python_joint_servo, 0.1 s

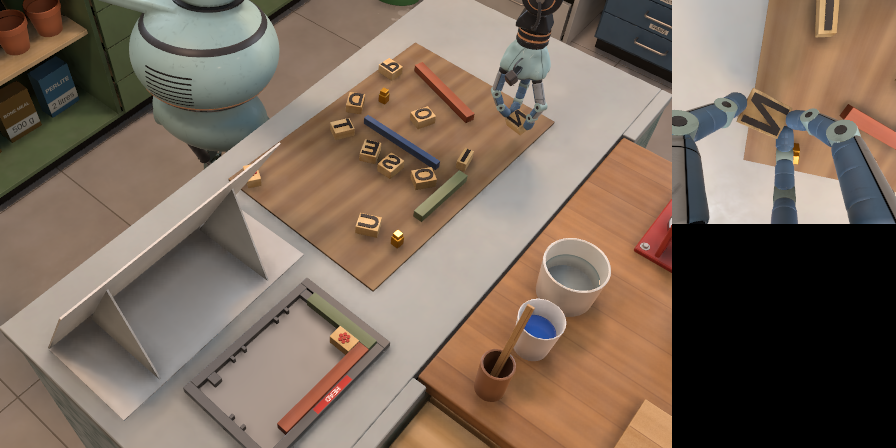R joints 93 71 34 -4 75 -144, -108 -711 82, -20 -1 -98, 60 79 -13, 30, tips 0 -47 147, 9 6 146, -10 7 148. Torso joints 279. Base. Camera -1256 -798 1116, 57 23 -79, 38 -92 1
arm.servo_j([1.624, 1.231, 0.594, -0.072, 1.306, -2.516])
arm.gripper.move(0.030)
arm.move_thumb(0.000, -0.047, 0.147)
arm.move_index(0.009, 0.006, 0.146)
arm.move_middle(-0.010, 0.007, 0.148)
torso.move(0.279)
base.move(0.000, 0.000, 0.000)

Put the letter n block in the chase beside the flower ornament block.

arm.servo_j([1.575, 1.104, 0.879, -0.252, 1.064, -2.711])
arm.gripper.move(0.015)
arm.move_thumb(0.000, -0.036, 0.146)
arm.move_index(0.009, -0.001, 0.145)
arm.move_middle(-0.009, -0.001, 0.146)
